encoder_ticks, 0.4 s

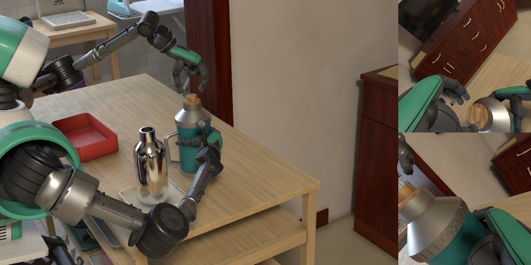R joints 59 22 -60 78 107 -20 25, 602 115 115, -15 97 -21, 99 16 1, 96, tips 16 -10 123, 22 106 124, 5 101 126, -12 101 123, -28 99 105. L joints 94 36 -57 91 67 -86 27, 602 115 273, -1 0 -100, -93 36 0, 43, tips 15 -18 124, 24 -76 125, 6 -76 125, -10 -40 66, -22 -39 60. Torso joints 207. Base. Camera -106 -1211 834, 43 79 -42, 86 -50 -6
2714,2298,1370,2931,3261,1816,2336,96,16,-10,123,22,106,124,5,101,126,-12,101,123,-28,99,105,3114,2463,1396,3081,2814,1065,2352,43,15,-18,124,24,-76,125,6,-76,125,-10,-40,66,-22,-39,60,207,0,0,2048

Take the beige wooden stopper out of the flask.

2713,2297,1368,2929,3260,1816,2334,84,12,18,125,20,82,129,4,87,127,-12,93,124,-28,100,105,3083,2479,1392,3106,2801,1087,2360,10,15,-30,124,24,-64,125,6,-64,125,-10,-40,66,-21,-39,60,207,0,0,2048
